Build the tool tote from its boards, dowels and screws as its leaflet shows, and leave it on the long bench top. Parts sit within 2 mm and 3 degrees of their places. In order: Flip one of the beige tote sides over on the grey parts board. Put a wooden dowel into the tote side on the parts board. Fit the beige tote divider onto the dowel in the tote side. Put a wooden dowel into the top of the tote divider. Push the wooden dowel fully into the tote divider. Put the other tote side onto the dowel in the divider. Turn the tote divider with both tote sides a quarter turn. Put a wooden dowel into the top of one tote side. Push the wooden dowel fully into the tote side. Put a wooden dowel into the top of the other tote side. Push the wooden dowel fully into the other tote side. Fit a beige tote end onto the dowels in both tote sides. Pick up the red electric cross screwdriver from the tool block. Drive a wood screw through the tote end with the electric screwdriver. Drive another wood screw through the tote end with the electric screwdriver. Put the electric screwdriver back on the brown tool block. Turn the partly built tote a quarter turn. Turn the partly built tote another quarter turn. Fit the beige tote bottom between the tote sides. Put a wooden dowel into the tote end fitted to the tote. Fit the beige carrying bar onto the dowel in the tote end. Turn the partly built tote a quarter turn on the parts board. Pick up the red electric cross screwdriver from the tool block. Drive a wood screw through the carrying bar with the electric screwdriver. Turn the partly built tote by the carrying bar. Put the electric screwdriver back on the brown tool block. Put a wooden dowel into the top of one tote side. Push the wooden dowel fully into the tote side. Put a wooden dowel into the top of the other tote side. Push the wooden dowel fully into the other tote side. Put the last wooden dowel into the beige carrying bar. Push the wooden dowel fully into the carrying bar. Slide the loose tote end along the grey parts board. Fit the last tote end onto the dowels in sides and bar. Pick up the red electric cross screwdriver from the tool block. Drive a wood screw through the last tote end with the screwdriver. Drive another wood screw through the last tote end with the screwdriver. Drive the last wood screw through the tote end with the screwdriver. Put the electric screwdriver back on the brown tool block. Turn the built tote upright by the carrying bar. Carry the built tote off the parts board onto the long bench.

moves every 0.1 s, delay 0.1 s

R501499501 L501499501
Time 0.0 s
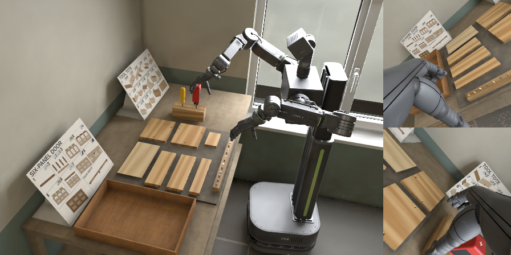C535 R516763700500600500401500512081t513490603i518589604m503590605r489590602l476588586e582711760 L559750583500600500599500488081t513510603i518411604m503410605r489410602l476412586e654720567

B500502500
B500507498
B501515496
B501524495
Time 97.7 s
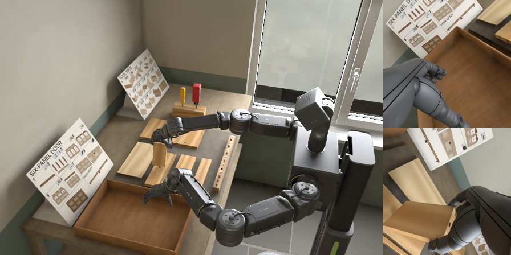C535 R465787615511593536404500528042t513501604i513574605m505538552r492537547l481535543e558745606 L469793529499600501596501472081t512510603i518411604m504410606r490410603l476412586e534748458

hold
Rt499522499
hold
hold
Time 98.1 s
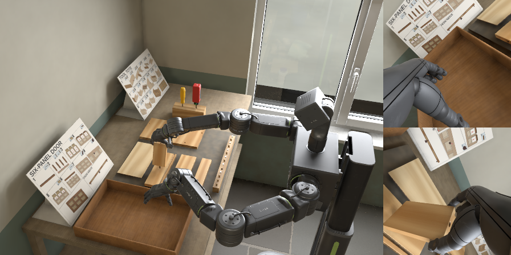C535 R465787615511593536404500528042t513501604i513574605m505538552r492537547l481535543e558745606 L469793529499600501596501472081t512510603i518411604m504410606r490410603l476412586e534748458

hold
hold
hold
Rt502522499
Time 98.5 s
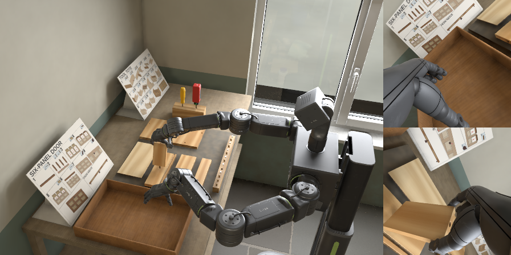C535 R465787615511593536404500528042t512502604i513574605m505538552r492537547l481535543e558745606 L469793529499600501596501472081t512510603i518411604m504410606r490410603l476412586e534748458

hold
hold
hold
hold
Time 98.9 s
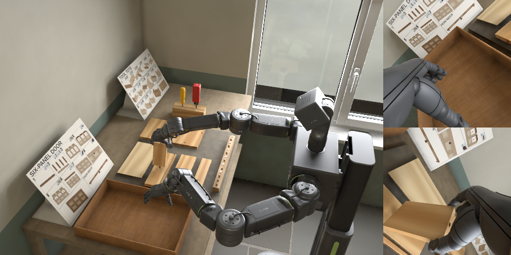C535 R465787615511593536404500528042t513501604i513574605m505538552r492537547l481535543e558745606 L469793529499600501596501472081t512510603i518411604m504410606r490410603l476412586e534748458

hold
hold
hold
hold
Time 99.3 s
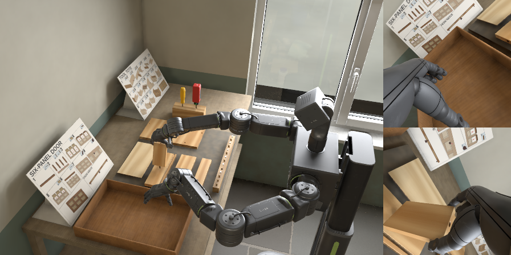C535 R465787615511593536404500528042t513501604i513574605m505538552r492537547l481535543e558745606 L469793529499600501596501472081t512510603i518411604m504410606r490410603l476412586e534748458

hold
hold
hold
hold
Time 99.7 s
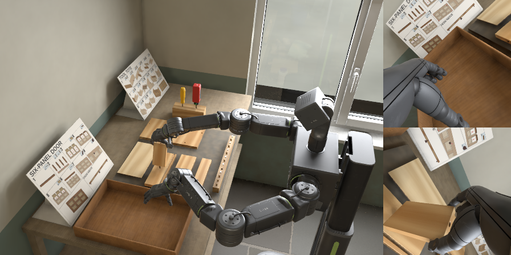C535 R465787615511593536404500528042t513501604i513574605m505538552r492537547l481535543e558745606 L469793529499600501596501472081t512510603i518411604m504410606r490410603l476412586e534748458

hold
hold
hold
hold
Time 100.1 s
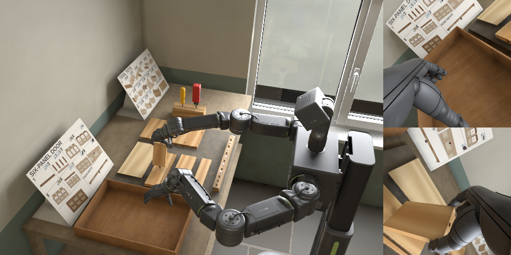C535 R465787615511593536404500528042t513501604i513574605m505538552r492537547l481535543e558745606 L469793529499600501596501472081t512510603i518411604m504410606r490410603l476412586e534748458

hold
hold
hold
hold
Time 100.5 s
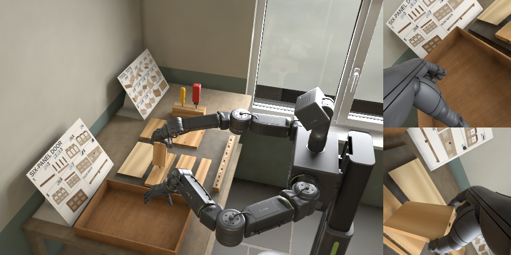C535 R465787615511593536404500528042t513501604i513574605m505538552r492537547l481535543e558745606 L469793529499600501596501472081t512510603i518411604m504410606r490410603l476412586e534748458

R503499501
R503499502
R504500504
R504500505500501500500
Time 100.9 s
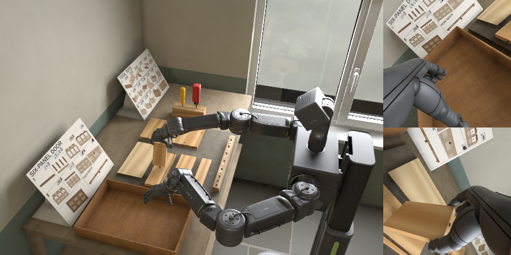C535 R465787615511593536404500528042t513501604i513574605m505538552r492537547l481535543e558745606 L469793529499600501596501472081t512510603i518411604m504410606r490410603l476412586e534748458

R504501506
R504500506
R504500505
R504500504
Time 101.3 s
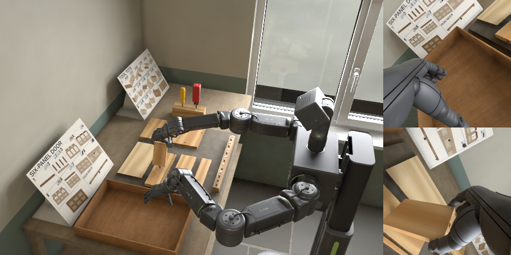C535 R466787617511593536404500529042t513501604i513574605m505538552r492537547l481535543e558746608 L469793529499600501596501472081t512510603i518411604m504410606r490410603l476412586e534748458

hold
hold
hold
hold
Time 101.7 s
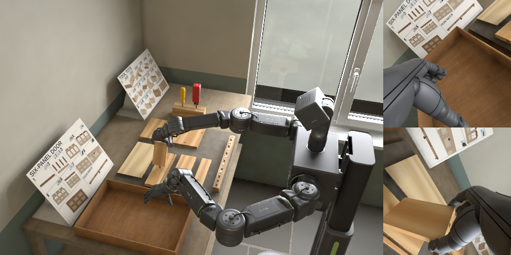C535 R466787617511593536404500529042t513501604i513574605m505538552r492537547l481535543e558746609 L469793529499600501596501472081t512510603i518411604m504410606r490410603l476412586e534748458

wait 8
Rt499522499
hold
hold
hold
hold
hold
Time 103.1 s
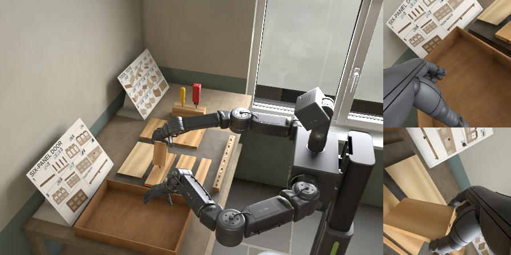C535 R466787617511593536404500529042t512502604i513574605m505538552r492537547l481535543e558746609 L469793529499600501596501472081t512510603i518411604m504410606r490410603l476412586e534748458

hold
Rt501522499
hold
hold
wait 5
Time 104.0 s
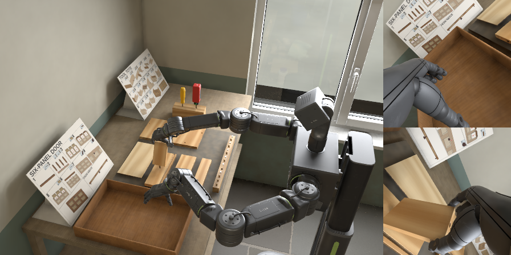C535 R466787617511593536404500529042t512502604i513574605m505538552r492537547l481535543e558746609 L469793529499600501596501472081t512510603i518411604m504410606r490410603l476412586e534748458

hold
hold
hold
hold
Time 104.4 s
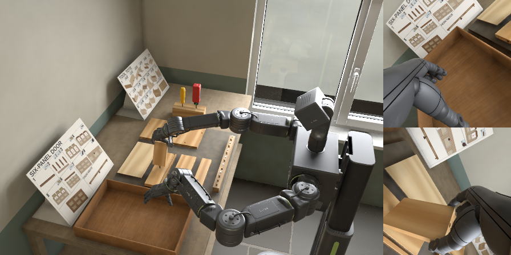C535 R466787617511593536404500529042t512502604i513574605m505538552r492537547l481535543e558746609 L469793529499600501596501472081t512510603i518411604m504410606r490410603l476412586e534748458

hold
hold
hold
hold
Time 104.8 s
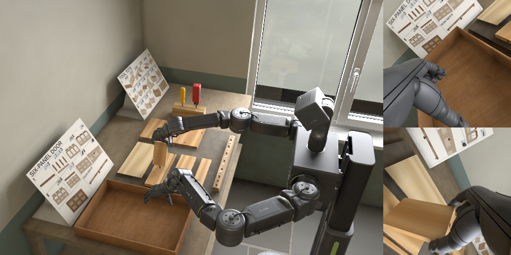C535 R466787617511593536404500529042t512502604i513574605m505538552r492537547l481535543e558746609 L469793529499600501596501472081t512510603i518411604m504410606r490410603l476412586e534748458

hold
hold
Rt502522499
hold
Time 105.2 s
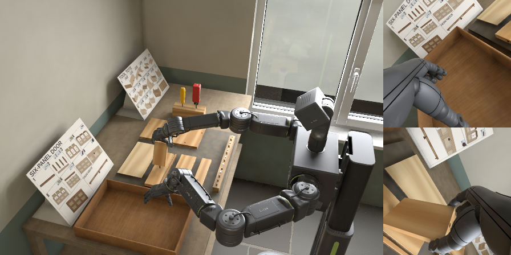C535 R466787617511593536404500529042t512502604i513574605m505538552r492537547l481535543e558746609 L469793529499600501596501472081t512510603i518411604m504410606r490410603l476412586e534748458

hold
hold
hold
hold
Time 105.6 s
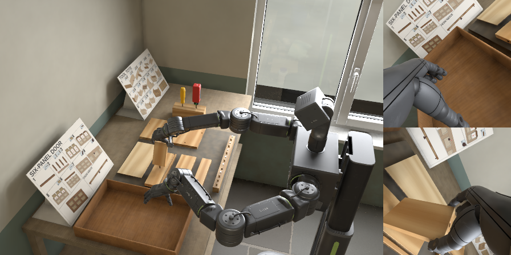C535 R466787617511593536404500529042t513501605i513574605m505538552r492537547l481535543e558746609 L469793529499600501596501472081t512510603i518411604m504410606r490410603l476412586e534748458

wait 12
Rt500523499i501480498
hold
hold
hold
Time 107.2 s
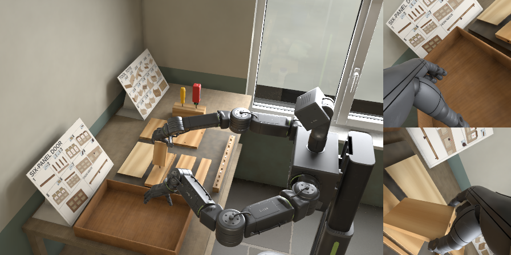C535 R466787617511593536404500529042t513502605i513574605m505538552r492537547l481535543e558746609 L469793529499600501596501472081t512510603i518411604m504410606r490410603l476412586e534748458

hold
hold
hold
hold
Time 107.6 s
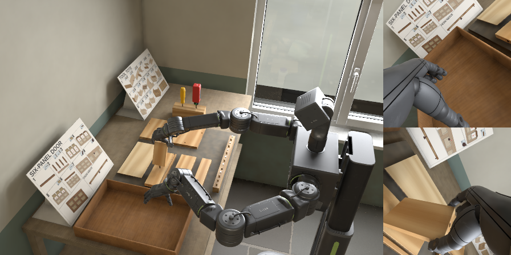C535 R466787617511593536404500529042t513502605i513574605m505538552r492537547l481535543e558746609 L469793529499600501596501472081t512510603i518411604m504410606r490410603l476412586e534748458

hold
hold
hold
hold
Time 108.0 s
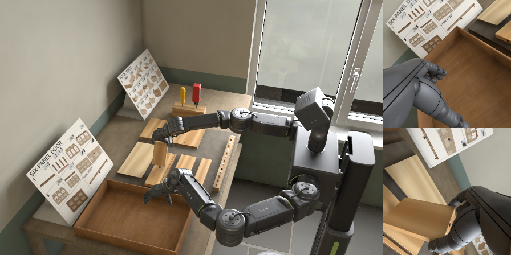C535 R466787617511593536404500529042t513502605i513574605m505538552r492537547l481535543e558746609 L469793529499600501596501472081t512510603i518411604m504410606r490410603l476412586e534748458

hold
hold
hold
hold
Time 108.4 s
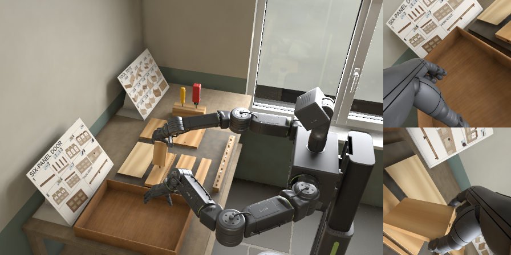C535 R466787617511593536404500529042t513502605i513574605m505538552r492537547l481535543e558746609 L469793529499600501596501472081t512510603i518411604m504410606r490410603l476412586e534748458

hold
hold
hold
Rt499522499
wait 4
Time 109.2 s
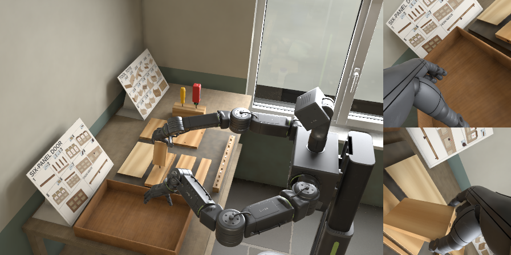C535 R466787617511593536404500529042t512502604i513575605m505538552r492537547l481535543e558746609 L469793529499600501596501472081t512510603i518411604m504410606r490410603l476412586e534748458

hold
hold
hold
hold
hold
hold
hold
Rt501522499
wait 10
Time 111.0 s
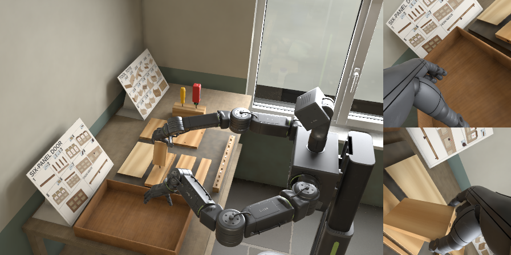C535 R466787617511593536404500529042t512502604i513575605m505538552r492537547l481535543e558746609 L469793529499600501596501472081t512510603i518411604m504410606r490410603l476412586e534748458

hold
R503498500
R503496500t502522499
R503494501
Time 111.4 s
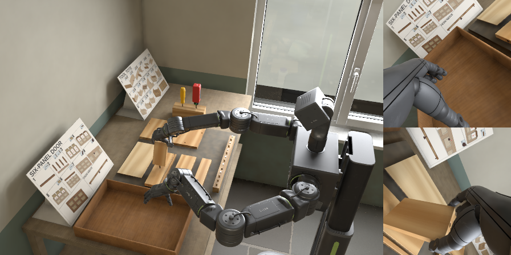C535 R466787617511593536404500529042t512502604i513575605m505538552r492537547l481535543e558746609 L469793529499600501596501472081t512510603i518411604m504410606r490410603l476412586e534748458

R503492502
R504490506
R506489511
R508489518
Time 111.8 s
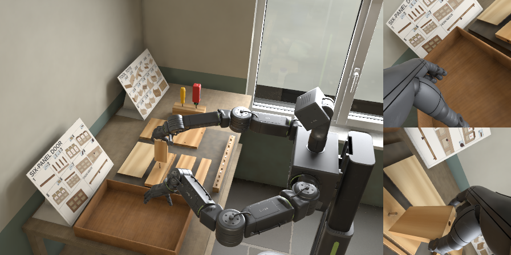C535 R466785618511592536404500529042t513502605i513574605m505538552r492537547l481535543e558745609 L469793529499600501596501472081t512510603i518411604m504410606r490410603l476412586e534748458

R510490524
R511491529
R511492530
R511494528
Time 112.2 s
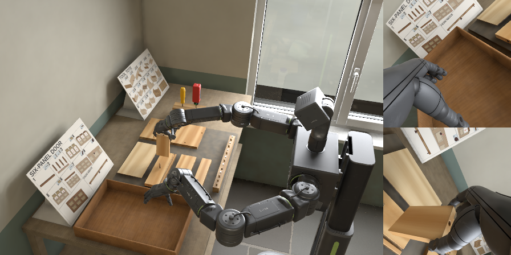C535 R469782626511592536404500529042t513502605i513574605m505538552r492537547l481535543e561742616 L469793529499600501596501472081t512510603i518411604m504410606r490410603l476412586e534748458

R509495524
R508496518
R506496513
hold
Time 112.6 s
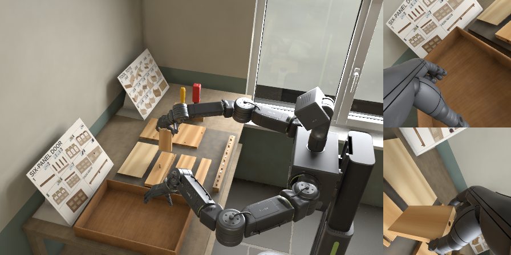C535 R471780634511593536404500529042t513502605i513574605m505538552r492537547l481535543e563741624 L469793529499600501596501472081t512510603i518411604m504410606r490410603l476412586e534748458

hold
R502499501
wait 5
R501499499
hold
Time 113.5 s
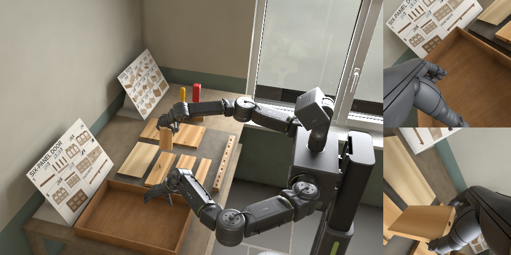C535 R472780635511592536404500529042t513502605i513574605m505538552r492537547l481535543e564741625 L469793529499600501596501472081t512510603i518411604m504410606r490410603l476412586e534748458

hold
hold
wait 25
Rt500522499
hold
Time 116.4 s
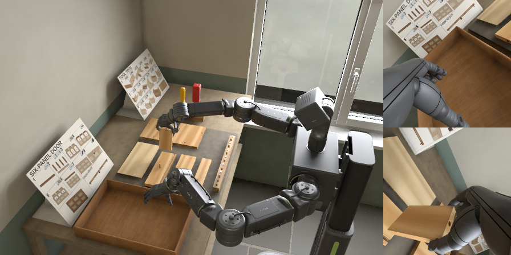C535 R471780635511592536404500529042t513502605i513574605m505538552r492537547l481535543e564741624 L469793529499600501596501472081t512510603i518411604m504410606r490410603l476412586e534748458

hold
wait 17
Rt502522499
hold
hold
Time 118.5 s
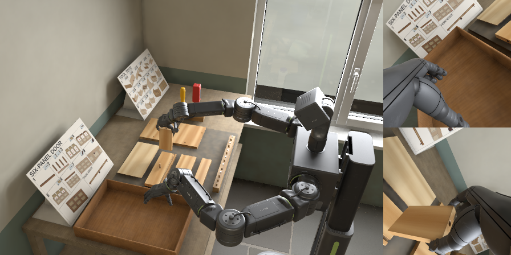C535 R471780635511592536404500529042t512502604i513574605m505538552r492537547l481535543e564741624 L469793529499600501596501472081t512510603i518411604m504410606r490410603l476412586e534748458

hold
hold
hold
B501500500
B508500500
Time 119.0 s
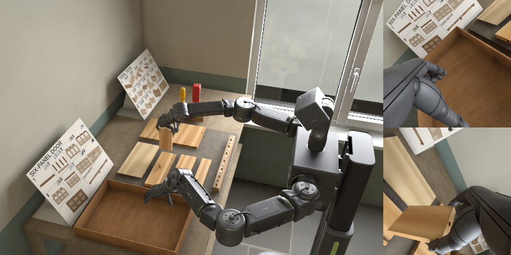C535 R471780635511592536404500529042t512502605i513574605m505538552r492537547l481535543e564741624 L469793529499600501596501472081t512510603i518411604m504410606r490410603l476412586e534748458

B518500500
B525500500
B522500500
hold
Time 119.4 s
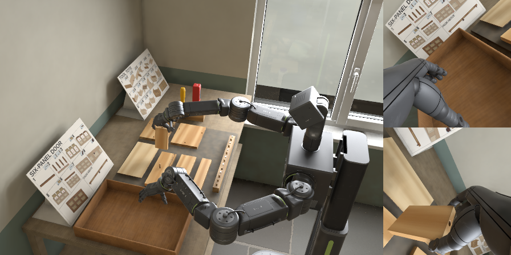C535 R464780637511593536404500529042t512502605i513574605m505538552r492537547l481535543e558741626 L462793531499600501596501472081t512510603i518411604m504410606r490410603l476412586e528748460

hold
hold
hold
hold
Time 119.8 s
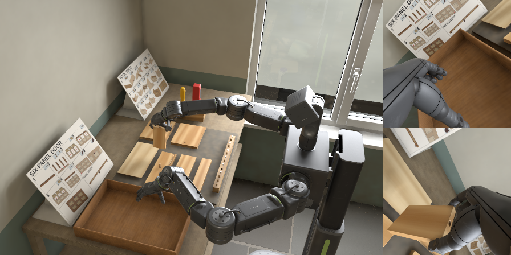C535 R464779637511592537404500529042t512502605i513574605m505538552r492537547l481535543e556741628 L462792531499600501596502472081t512510603i518411604m504410606r490410603l476412586e526748460

hold
hold
hold
R504497500
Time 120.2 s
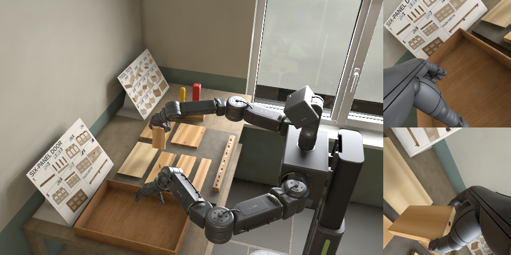C535 R463780638512592536404501529042t512502605i513574605m505538552r492537547l481535543e555741627 L460793532500600501596501472081t512510603i518411604m504410606r490410603l476412586e526748461

hold
hold
hold
hold
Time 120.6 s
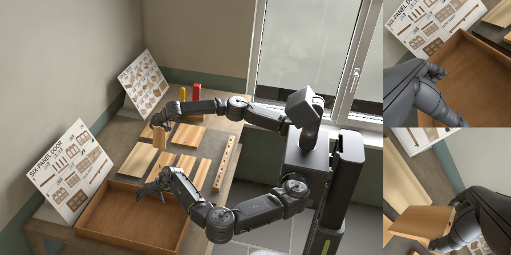C535 R463780638511592536404500529042t512502605i513574605m505538552r492537547l481535543e555741627 L461793532499600501596501472081t512510603i518411604m504410606r490410603l476412586e526748461

Li499500500m500502500
Li498500500m499516498r500506501l500502501
Li496500500m500541485r500535496l502520506
Li496500500m501545469r501554473l505545497
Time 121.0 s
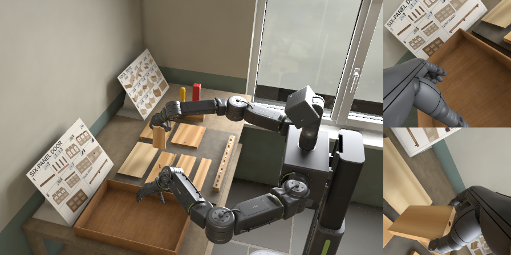C535 R463780638511592536404500529042t512502605i513574605m505538552r492537547l481535543e555741627 L461793532499600501596501472081t512510603i517411604m503422605r490415603l476414587e526748461

Lm502533464r502544456l506551473
Lm501513475r501519462l504532462
Lr501504482l501510470
Lm500501494r500500496
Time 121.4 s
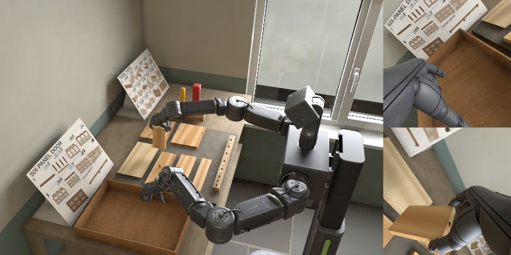C535 R463780638511592536404500529042t512502605i513574605m505538552r492537547l481535543e555741627 L461793532499600501596501472061t513510603i513411604m505463567r491466561l482468559e526748461

Lt500497501r500500496l500499495
R505499503 L502499504500501500500t500490501i499506501
R509499508 L502500511500502500500t500489501i499511501
R516499517 L503502524500504500500t500488500i500513501
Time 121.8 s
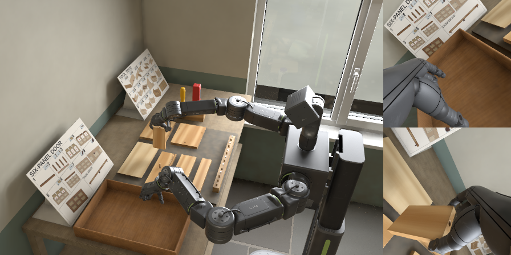C535 R463780638511592536404500529042t512502605i513574605m505538552r492537547l481535543e556741627 L461793532499600501596501471052t513504605i513415605m505464563r491466556l482467551e526748461

R523499528 L504504538500506500500t500489500i500513501
R528499535 L506506550500508500500t500488500i500513500
R531499538e527494538 L506507559500510500500t500486500i500512500
R528499533e523492530 L507507563500510501500t500488500i500510500
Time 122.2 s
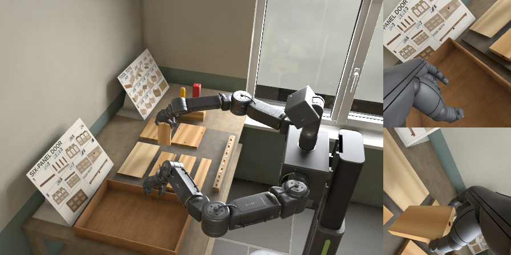C535 R470780647511592537404500529042t512502605i513574605m505538552r492537547l481535543e562741638 L462794545500600501593500464029t513490605i512432605m505464563r491466556l482467551e522749468

R523499525 L507507564500511501500t500492500i500505500
R514499515 L507508564500511501500t500499500i500506500e491502553
R508499507 L506508564500511500500i500503500
L506508564500511500500t501485496i502517496m500500498r500500498l500500498
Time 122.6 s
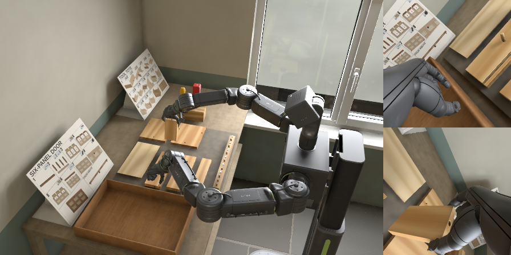C535 R477780655511593536404500529042t512502605i513574605m505538552r492537547l481535543e569738647 L464797567500600500588500453016t513481605i513440606m505464563r491466556l482467551e518751485

L506507564500511500500t500498500i500502500m500499500r500500499l500500499
R501499499 L506508564500511501500t501487496i501513496m500500499r500500499
L506508563500511501500t500506501i499493501m500500501r500500501
L506509557500510501500
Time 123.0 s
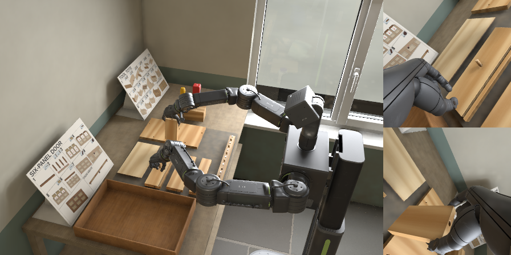C535 R478780656511593536404500529042t512502605i513574605m505538552r492537547l481535543e570738648 L466800589501600500581499442002t513472603i514451603m505464562r491466555l482467549e518752505

L506511549500508501500
L504514535501506501500
L503516522
L501515509
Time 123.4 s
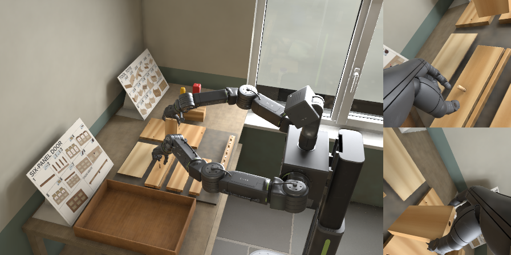C535 R478780656511593536404500529042t512502605i513574605m505538552r492537547l481535543e570738648 L467804606500600499575499434013t513479604i513443605m505464563r491466556l482467550e524756525

L501512502
L501506499
hold
L501500498500500500500
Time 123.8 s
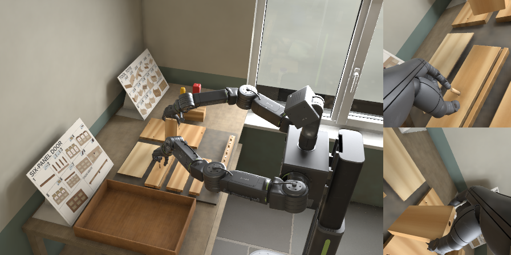C535 R478780656511593536404500529042t512502605i513574605m505538552r492537547l481535543e570738648 L467809608500600500575500434014t513479604i513443605m505464563r491466556l482467550e526759529

hold
hold
L502499498
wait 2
R500498497
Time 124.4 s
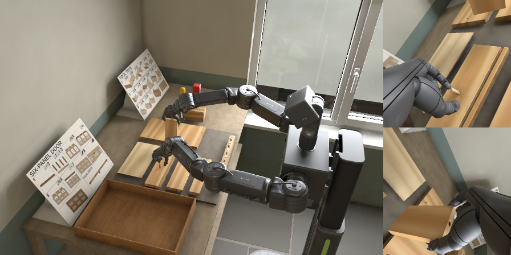C535 R478780656511593536404500529042t512502605i513574605m505538552r492537547l481535543e570738648 L467809608500600500575500434014t513479604i513443605m505464563r491466556l482467550e527759529

hold
hold
hold
hold
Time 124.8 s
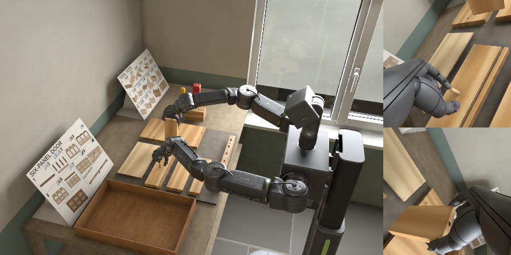C535 R477780655511593536404500529042t512502605i513574605m505538552r492537547l481535543e570738647 L467809608500600500575500434014t513479604i513443605m505464563r491466556l482467550e527759529

hold
L502500497
L502501496
L502502496
L502503496
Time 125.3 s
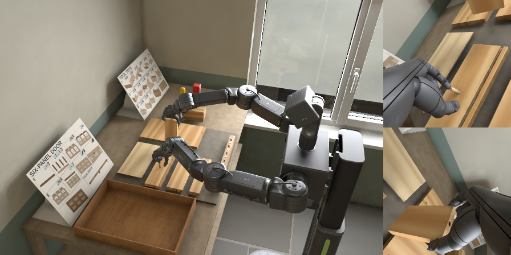C535 R477780655511593536404500529042t512502605i513574605m505538552r492537547l481535543e570738647 L467809608500600500575500434014t513479604i513443605m505464563r491466556l482467550e526759529

L502504497
L502506497
L502507497
L502508498
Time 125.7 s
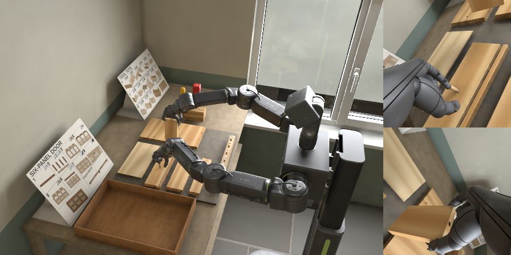C535 R477779655511593536404500529042t512502605i513574605m505538552r492537547l481535543e570738647 L467810607500600500575501434014t513479604i513442605m505464563r491466556l482467550e526759528

L501510498
L501511498
L501511498
L502511497i499501501
